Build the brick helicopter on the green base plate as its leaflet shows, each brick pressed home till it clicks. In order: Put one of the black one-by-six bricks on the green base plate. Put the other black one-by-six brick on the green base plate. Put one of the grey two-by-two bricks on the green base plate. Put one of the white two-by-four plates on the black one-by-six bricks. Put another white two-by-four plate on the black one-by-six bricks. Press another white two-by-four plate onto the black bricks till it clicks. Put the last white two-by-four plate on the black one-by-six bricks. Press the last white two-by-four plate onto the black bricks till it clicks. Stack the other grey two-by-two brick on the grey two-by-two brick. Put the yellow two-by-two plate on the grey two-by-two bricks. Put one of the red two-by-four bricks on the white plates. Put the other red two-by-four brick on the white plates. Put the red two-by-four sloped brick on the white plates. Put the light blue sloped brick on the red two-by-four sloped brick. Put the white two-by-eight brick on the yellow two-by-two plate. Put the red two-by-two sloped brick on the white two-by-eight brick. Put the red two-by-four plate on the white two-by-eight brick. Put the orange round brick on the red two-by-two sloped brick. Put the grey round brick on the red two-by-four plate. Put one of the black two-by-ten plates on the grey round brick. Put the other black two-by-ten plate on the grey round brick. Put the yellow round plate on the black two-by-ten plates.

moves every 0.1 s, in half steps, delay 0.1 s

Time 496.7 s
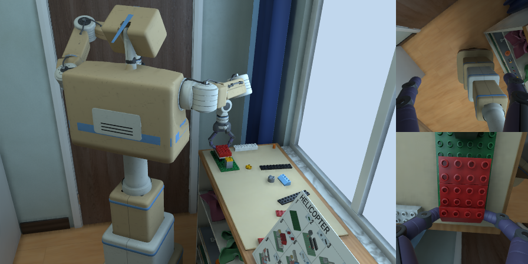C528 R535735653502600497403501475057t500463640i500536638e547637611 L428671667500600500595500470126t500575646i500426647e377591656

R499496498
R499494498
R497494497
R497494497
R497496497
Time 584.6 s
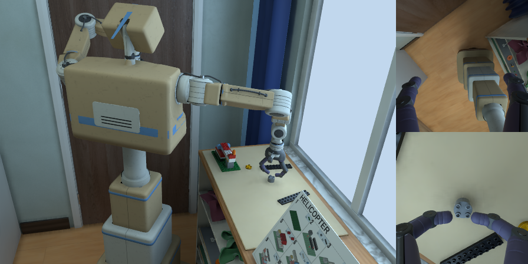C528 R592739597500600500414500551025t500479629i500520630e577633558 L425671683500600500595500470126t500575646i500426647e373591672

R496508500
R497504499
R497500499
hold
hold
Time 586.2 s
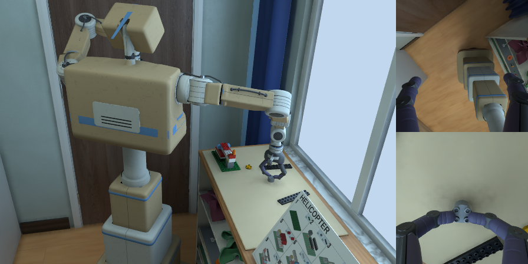C528 R591741597500600501414499551017t500483630i500516630e577634559 L425671683500600500595500470126t500575646i500426647e373591672

R472428520500488500500
R450426541500478500500
R430446560497470499500
R416464574498464501500e507496562
R409470579498462501500e503496581
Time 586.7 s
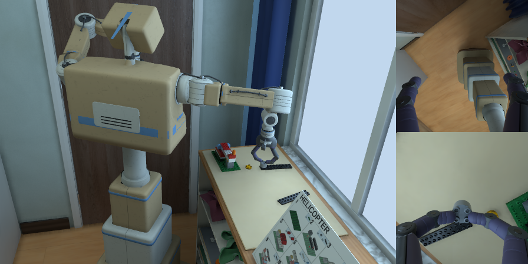C528 R580727607500600500406500535017t500483630i500516631e577630558 L424671683500600500595500470126t500575646i500426647e373591672

R409472579498462501500e499494585
R411474576500462500500e493496592
R412474574500462500500e486492597
R413474571501464502500
R417476567499466503500e473486596
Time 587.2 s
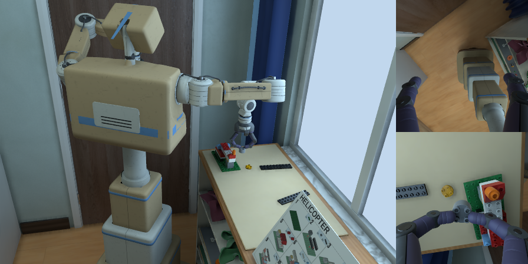C528 R556720628501600500400501500017t500483630i500516631e576629581 L425671683500600500595500470126t500575646i500426647e373591672

R430480560500470500500e469480587
R441486551500476500500
R453496539501482502500
R469506524501488502500
R482510510
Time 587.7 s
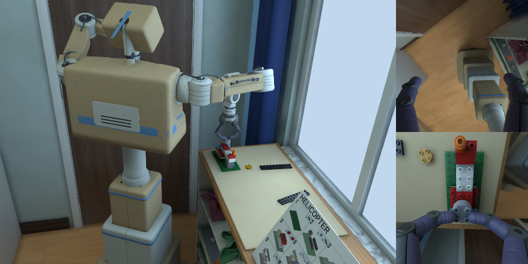C528 R541718641500600500403500477017t500483630i500516631e568626601 L424671683500600500595500470126t500575646i500426647e373591672

R494512500502498499500
R497510499
R499506498
R497502499
hold
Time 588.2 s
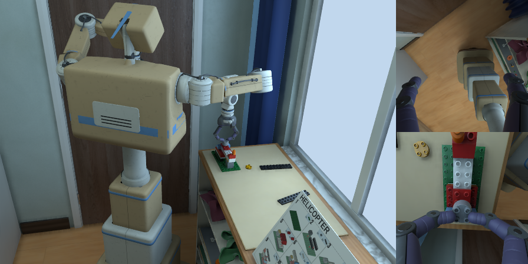C528 R540721642500600501403500476017t500483630i500516631e567628603 L425671683500600500595500470126t500575646i500426647e373591672

hold
hold
R499498498499500498500
R499500498
R497502499501500497500
hold
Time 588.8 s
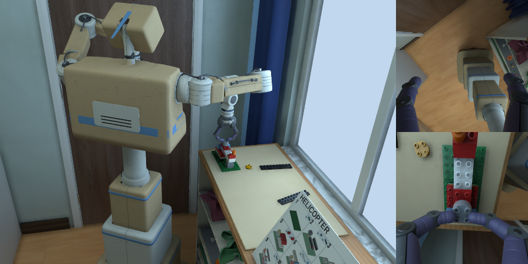C528 R540721642501600500403501476017t500483630i500516631e567628603 L424671683500600500595500470126t500575646i500426647e373591672

R497500499
R499500498
R499502498
R499502498
hold
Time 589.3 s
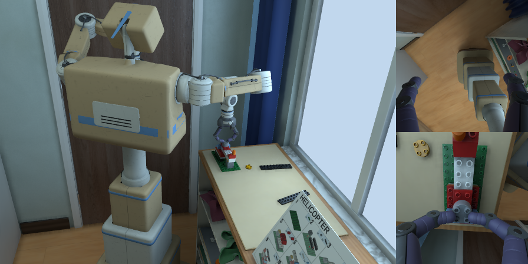C528 R540723642501600501403502476017t500483630i500516630e567629604 L424671683500600500595500470126t500575646i500426647e373591672

hold
R497504497
R497508497
R497510497
R499512498
R499514498
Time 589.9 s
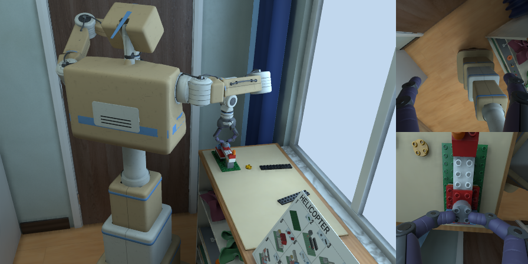C528 R540724642502600501403502476017t500483629i500516630e567629604 L424671683500600500595500470126t500575646i500426647e373591672

R497514497
R497514497
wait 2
R497504499t500505498i500492497
R499496498t500500501i500499500
R497494499t500498500i500502500
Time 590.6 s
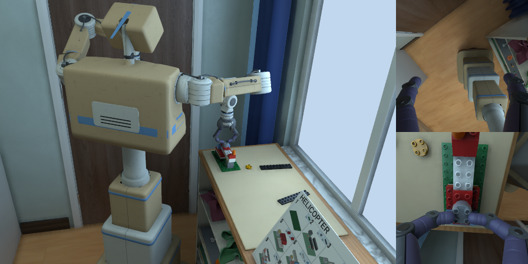C528 R540724642502600501403502476017t500482629i500516629e566630604 L424671683500600500595500470126t500575646i500426647e373591672

R497494497
hold
R498492496t500499500i500502500
R498478496i500502501
R503466497500504500500t500499501
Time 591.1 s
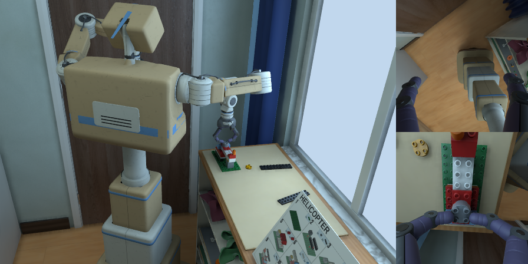C528 R540723642501600501403502476021t500480629i500518629e567629604 L424671683500600500595500470126t500575646i500426647e373591672

R528462490500524500500e509470485 Le506502500
R560468482498546501500i500501501e518466466
R584490473498566501500
R602514468500580500500
R612524466500588500500
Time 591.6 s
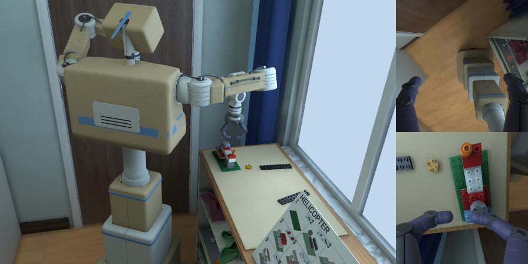C528 R554717639501600500401501514024t500479630i500520630e572625593 L424671683500600500595500470126t500575646i500426647e373591671

R612526466500586500500
R610524467500586500500
R609524465502586499500
R604522468501582497500
R600524469501578497500
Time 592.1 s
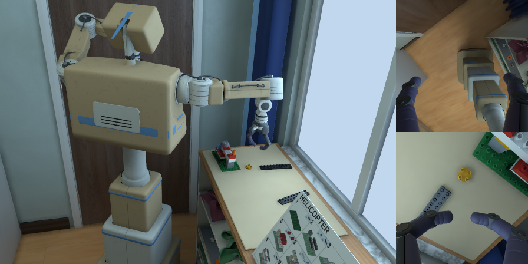C528 R581724631499600500435500576024t500479630i500520630e575629584 L425671683500600500595500470126t500575646i500426647e373591671

R585528475501568497500
R567532479501554497500
R536538487499530498500
R513542495499512498500
R499534498
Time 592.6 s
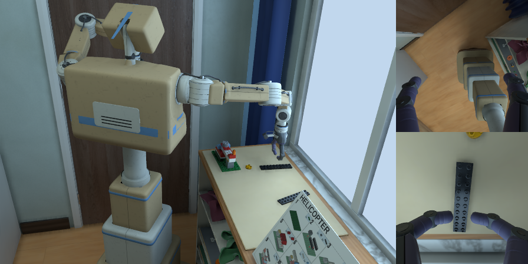C528 R602733626499600500483500599024t500479630i500520630e573636587 L425671683500600500595500470126t500575646i500426647e372591671

R497520499501500497500
R496508500
hold
hold
hold
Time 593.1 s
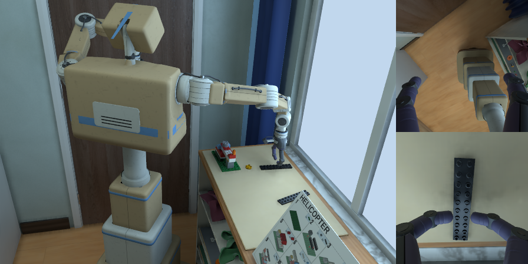C528 R602739626500600500485500599024t500479630i500520630e572640590 L425671683500600500595500470126t500575646i500426647e373591671

R497508497
R497518497
R497524499
R496522500
R497514499
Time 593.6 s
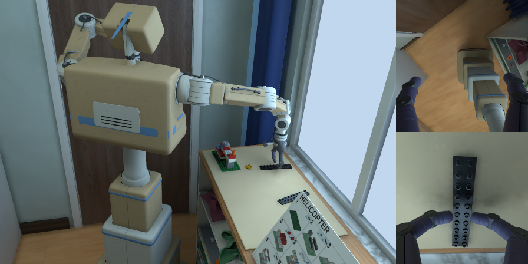C528 R602744626500600500485500599024t500479630i500520630e570644592 L425671683500600500595500470126t500575646i500426647e373591671

R497506497
R497502497
hold
hold
R495494498500502500500
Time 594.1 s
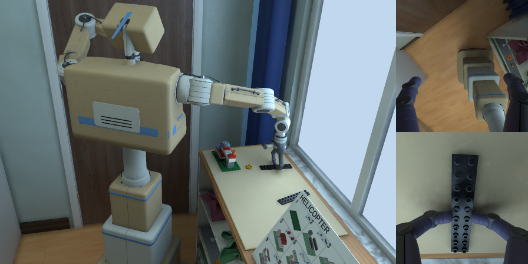C528 R603746626500600500485500599024t500479630i500520630e569645593 L425671683500600500595500470126t500575646i500426647e373591671

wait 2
R497496497
hold
Rt500505500i500495500
hold
Rt500505500
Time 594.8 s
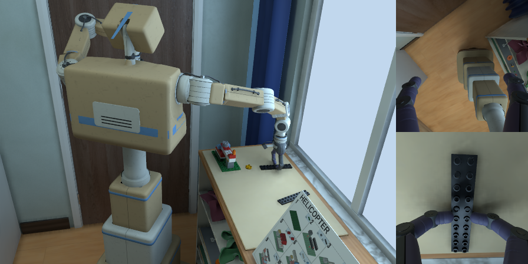C528 R603746626500600500485500599020t500482630i500518630e569645593 L425671683500600500595500470126t500575646i500426647e373591671

Rt500503500i500495500
Rt500501498i500495497
Rt500505496i500489494
Rt500508494i500485490
Ri500486492
R495486498t500510495i500485492
